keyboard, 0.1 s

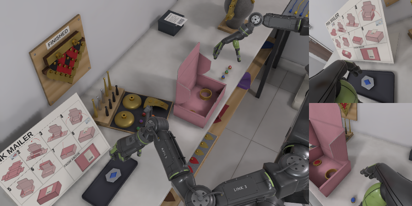R 355 1135 1211, -8 84 -54, -96 8 27, 96, tips 15 -12 123, 21 104 125, 4 106 125, -12 106 122, -28 104 102. L -109 1142 671, -6 100 -2, 99 6 13, 77, tips 15 0 125, 23 -93 126, 6 -93 126, -10 -40 66, -22 -39 59. Base. Camera 1262, 0 77 63, 100 0 0

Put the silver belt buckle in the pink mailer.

L> a22 f1 s13 i1 q3 l1 x1
